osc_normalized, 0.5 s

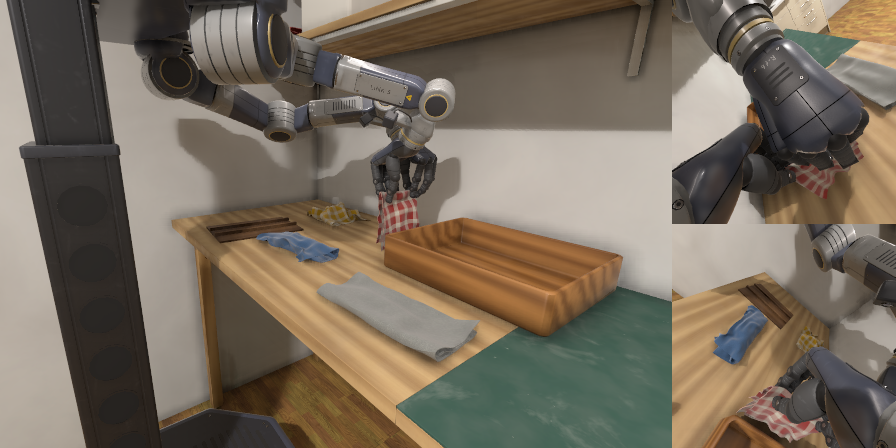R 453 -105 912, 0 0 -100, -5 100 1, 1, tips 15 34 125, 21 50 125, 4 50 125, -13 47 122, -27 49 109. L 546 -107 913, 0 0 -100, -4 100 0, 0, tips 15 -36 126, 21 -51 126, 3 -50 127, -13 -47 122, -28 -49 109. Base. Camera -116 -705 1070, 56 78 -27, 81 -58 1

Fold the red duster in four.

[-0.002, -0.004, 0.003, 0.000, 0.000, 0.000, 1.00, 0.000, 0.000, 0.000, 0.000, 0.000, 0.000, 0.000, 0.000, 0.000, 0.000, 0.000, 0.000, 0.000, 0.000, 0.000, -0.001, -0.003, 0.002, 0.000, 0.000, 0.000, 1.00, 0.000, 0.000, 0.000, 0.000, 0.000, 0.000, 0.000, 0.000, 0.000, 0.000, 0.000, 0.000, 0.000, 0.000, 0.000, 0.000, 0.000, 0.000]
